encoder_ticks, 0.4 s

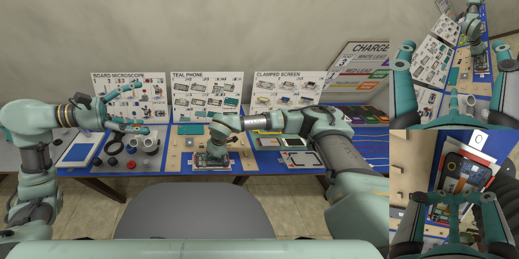R joints 79 29 -100 114 -134 95 68, 411 -94 29, 0 0 -100, -99 16 0, 0, tips 0 -5 130, 5 4 131, -6 4 131. L joints 26 41 10 133 -106 91 -129, 403 169 332, 36 -90 -25, -93 -38 3, 142, tips 0 82 147, 71 -41 147, -71 -41 147. Torso joints 332. Base. Head 0 49. Camera 99 1 600, 66 0 -75, 0 -100 0
2946,2373,906,3340,519,3135,2816,0,0,-5,130,5,4,131,-6,4,131,2342,2515,2162,3562,842,3083,580,142,0,82,147,71,-41,147,-71,-41,147,332,0,0,2048,2047,2602

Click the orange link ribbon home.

2956,2375,909,3350,526,3144,2818,27,0,14,113,-23,-14,101,20,-12,102,2344,2515,2163,3563,842,3083,582,142,0,82,147,71,-41,147,-71,-41,147,331,0,0,2048,2045,2601
